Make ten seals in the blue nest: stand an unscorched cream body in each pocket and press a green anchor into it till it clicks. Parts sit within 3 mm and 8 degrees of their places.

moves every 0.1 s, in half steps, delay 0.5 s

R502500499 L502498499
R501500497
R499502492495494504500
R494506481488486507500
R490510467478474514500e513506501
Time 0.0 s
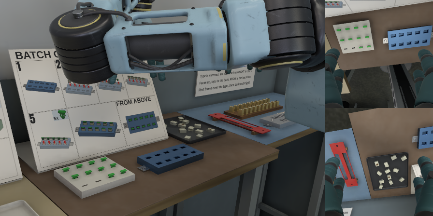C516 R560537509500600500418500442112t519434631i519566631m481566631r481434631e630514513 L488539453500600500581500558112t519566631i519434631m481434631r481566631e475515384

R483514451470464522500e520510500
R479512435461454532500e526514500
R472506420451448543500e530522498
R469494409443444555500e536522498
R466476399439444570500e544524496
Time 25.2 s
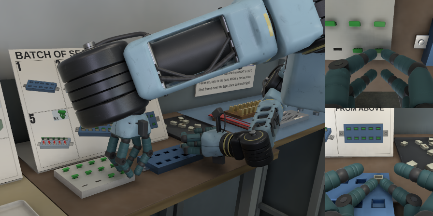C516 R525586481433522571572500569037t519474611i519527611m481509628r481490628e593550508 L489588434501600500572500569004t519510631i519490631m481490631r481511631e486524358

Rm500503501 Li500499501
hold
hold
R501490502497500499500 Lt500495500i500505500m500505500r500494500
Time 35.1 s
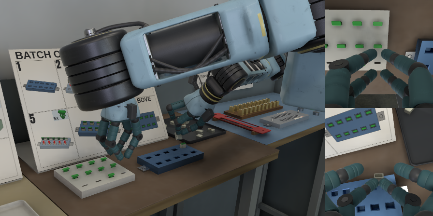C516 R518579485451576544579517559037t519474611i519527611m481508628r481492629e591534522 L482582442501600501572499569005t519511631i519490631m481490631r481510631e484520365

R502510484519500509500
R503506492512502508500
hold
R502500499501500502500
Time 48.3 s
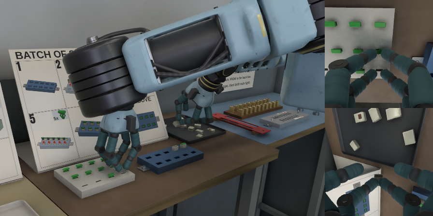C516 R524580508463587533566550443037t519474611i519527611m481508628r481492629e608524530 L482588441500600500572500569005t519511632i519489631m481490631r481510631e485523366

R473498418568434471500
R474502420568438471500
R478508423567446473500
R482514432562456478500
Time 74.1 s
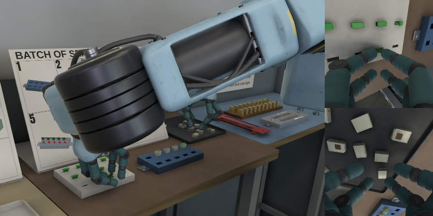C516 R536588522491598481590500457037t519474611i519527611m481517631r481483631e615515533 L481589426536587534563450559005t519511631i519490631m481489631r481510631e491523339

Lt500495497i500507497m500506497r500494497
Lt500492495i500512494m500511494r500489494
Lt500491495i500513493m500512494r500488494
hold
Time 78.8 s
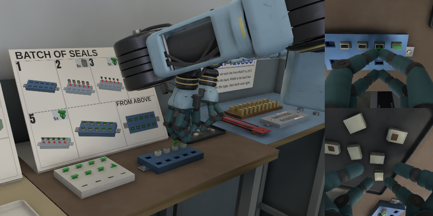C516 R537590521491598481590500457037t519474611i519527611m481517631r481483631e617515533 L520582474500600500573500569000t519507631i519493631m481495630r481505630e496522401

hold
hold
L501506497
L501512497
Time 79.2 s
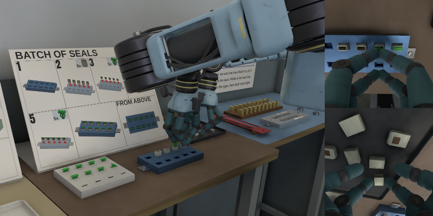C516 R537593521491598481590500457037t519474611i519527611m481517631r481483631e616516532 L520584474500600500573500569000t519507631i519493631m481495630r481505630e496523401

L501518497
L501518497
hold
hold
hold
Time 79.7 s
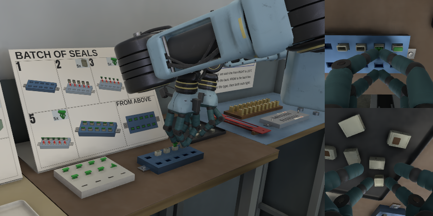C516 R537593521491598481590500457037t519474611i519527611m481517631r481483631e616517532 L520585474500600500573500569000t519507631i519493631m481495630r481505630e497523401

L500508496497500499500
hold
hold
hold
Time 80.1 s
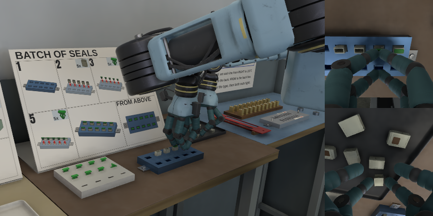C516 R538593521491598481590500457037t519474611i519527611m481517631r481483631e616516532 L520586474500600501573500569000t519507631i519492631m481495630r481505630e497524401

Rm500491497r500509497
hold
Rm500491497r500509497
Rm500491496r500509496
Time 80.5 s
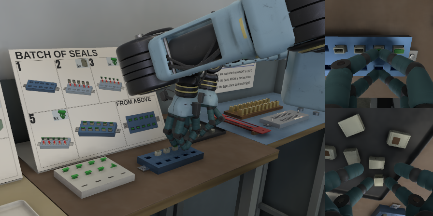C516 R538593521491598481590500457037t519474611i519527611m481517631r481483631e616517532 L520586474500600500573500569000t519507631i519492631m481495630r481505630e497524401

Rm500491496r500509496
Rm500491496r500509496
hold
hold
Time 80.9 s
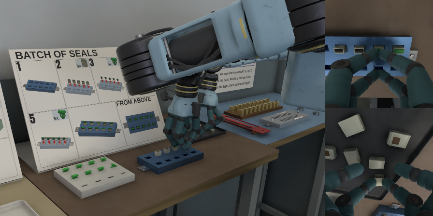C516 R538593521491598481590500457037t519474611i519527611m481511630r481489629e616517532 L520586474500600500573500569000t519507631i519492631m481495630r481505630e497524401

hold
R493478490502498499500m500495498r500505498 L501500497t500486493i500521488m500518489r500482489
R486456478503494501500 L501492497t500493496i500512494m500510495r500491495
R474442461513482510500 L501486497t500501500i500501499m500499500r500501500
R466442445523470518500 L498478494t500503500i500497500m500495501r500505501
R458448433532460523500 L483472481t500504501
R454458428534458524500e468502503 L462472462
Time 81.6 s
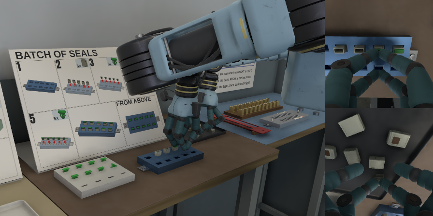C516 R538592521491598481590500457037t519474611i519527611m481508628r481492628e616516532 L520586474500600500573500569000t519507631i519492631m481495630r481505630e497524401

R453466427536458524500e458512498 L430474434t500501500
R452472425537458521500 L401480412
R453476422538460518500 L386484397
R453478420542460517500 L379488391
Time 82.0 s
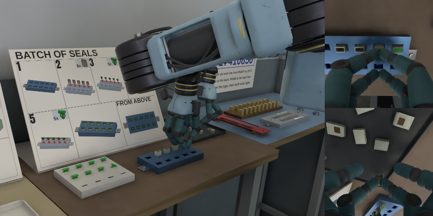C516 R534585516488598486593507465037t519474611i519527611m481508628r481492628e615515533 L520585474500600500573500569000t519508631i519493630m481492631r481507631e497523401

R454482419544462516500 L379492391
R455484421543462514500 L378498389
R455488421544464512500 L378502389497498499500
R456492423546466511500 L383506394
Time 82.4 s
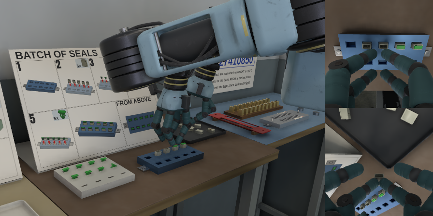C516 R525578503475597505597526496037t519474611i519527611m481508628r481492628e606518532 L508580463500600500573500569005t519511631i519490631m481490631r481510631e487520386

R458494422547468508500 L403512411
R461498423549470507500 L430518434
R463500424548470505500 L462514462
R464506426548472505500
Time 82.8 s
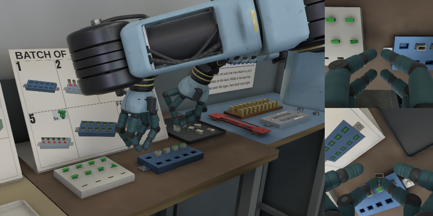C516 R517575492465592519593531521037t519474611i519527611m481508628r481492628e596523530 L490579447500600500573500569005t519511631i519490631m481490631r481510631e483517371

R466510430549474503500e403492426
R469516433549478503500e401476421 L502500499
R474522439547484504500e408472418
R478526449542490506500e430488417
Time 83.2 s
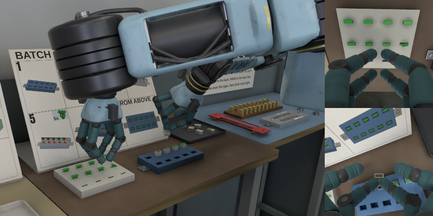C516 R508574478454581538583524549037t519474611i519527611m481508628r481492628e575528519 L471581431501600500572500569005t519511631i519490631m481490631r481510631e483515356

R487526464532496508500
R495522478521498508500
R502516490509500507500
hold
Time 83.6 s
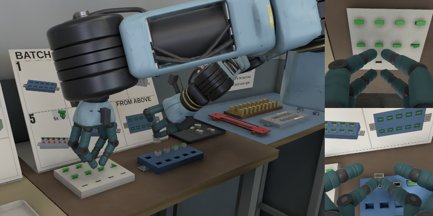C516 R502576466446567552575509566037t519474611i519527611m481508628r481492628e558526506 L470582430501600499572500569005t519511631i519490631m481490631r481510631e483515356

R504502498501500502500
hold
hold
hold
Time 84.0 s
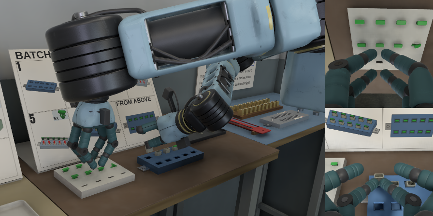C516 R499580461443554561573499569037t519474611i519527611m481508628r481492628e553527497 L470582429501600499572500569005t519511631i519490631m481490631r481510631e483515356

hold
R503500503 L503498501
L503498503
R503500503 L504498505
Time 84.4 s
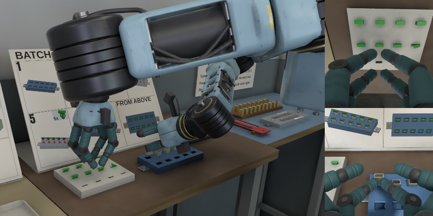C516 R500581460442552562573499569037t519474611i519527611m481508628r481492628e553527495 L470582430501600499572500569005t519511631i519490631m481490631r481510631e483515356

hold
hold
R503498501
hold
hold
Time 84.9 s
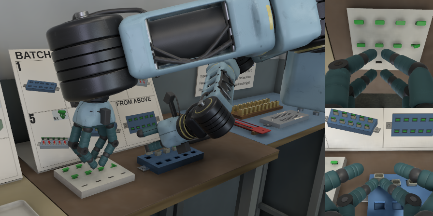C516 R500581460442552562573499569037t519474611i519527611m481508628r481492628e553527495 L470582430501600499572500569005t519511631i519490631m481490631r481510631e483515356

R503504501497502499500 L502510499
R503508501497502497500 L501522497503500501500
R502512504497502497500 L501528497
R500512504 L501526497
R501510502503500503500 L502518499
R503508501508500509500 L502514499
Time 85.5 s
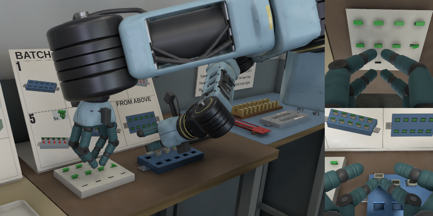C516 R500581461442552562573499569037t519474611i519527611m481508628r481492628e553527496 L470582430501600499572500569005t519511631i519490631m481490631r481510631e483515356

R507508495519500518500
R510508493526500526500 L503502501
R514512483530498529500e484512442
R514512483530498529500e448458409
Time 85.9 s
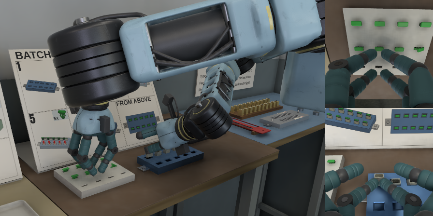C516 R499583461443554562573499568037t519474611i519527611m481508628r481492628e553528496 L470586430500600500572499569005t519511631i519490631m481490631r481510631e483517356

R510508493525500524500e443442409
R505502502519502518500e461456430
hold
R503500503503502503500
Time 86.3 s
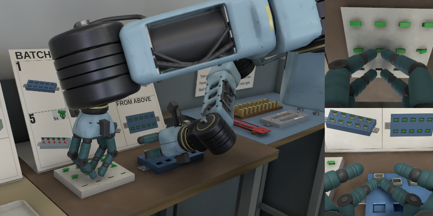C516 R500585460437538568573500568037t519474611i519527611m481508628r481492628e552531489 L470588430500600500572500569005t519511631i519490631m481490631r481510631e484517356

hold
R503500501
hold
hold
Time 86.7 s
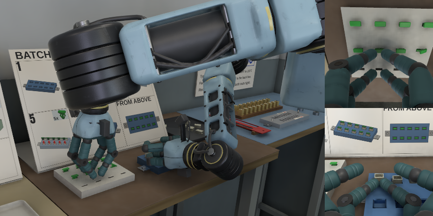C516 R501586459433521571573500568037t519474611i519527611m481508628r481492628e545524477 L469588429500600500572499569005t519511631i519490631m481490631r481510631e484517356

Rm500502500r500498500
hold
hold
Rm500502500r500498500
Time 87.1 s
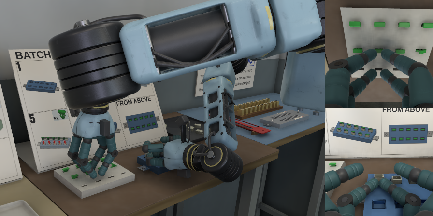C516 R501586459434521572573500568037t519474611i519527611m481508628r481492628e545524476 L470588430500600500572500569005t519511631i519490631m481490631r481510631e484517356

Rm500504501r500496501
Rm500505502r500495502
hold
Rm500503501r500496501
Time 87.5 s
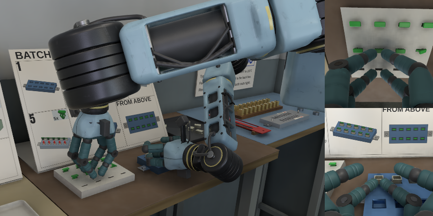C516 R501586459434521572573500568037t519474611i519527611m481510628r481491628e545524476 L470588430500600500572499569005t519511631i519490631m481490631r481510631e484517356

Rm500503501r500497501
hold
hold
R507476510497500497500e489472509 Lt500495500i500505500m500505500r500495500
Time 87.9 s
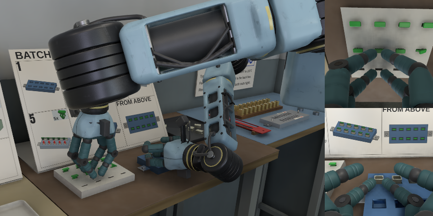C516 R501586459434521572573500568037t519474611i519527611m481514630r481486630e545524476 L470588430500600500572499569005t519511631i519490631m481490631r481510631e484517356

R511454521488504498500e484446529
R518446536462514514500e490442557 Lt500495500i500505500m500505500r500495500
R527452547436526534500e507456586 Lt500499499i500502499m500502499r500498499
R532466554418538553500 Lt500496497i500507496m500507496r500493496
R533474557413546561500 Lt500493496i500511494m500511494r500489494
R534484555412552564500 Lt500492496i500512494m500512494r500488494
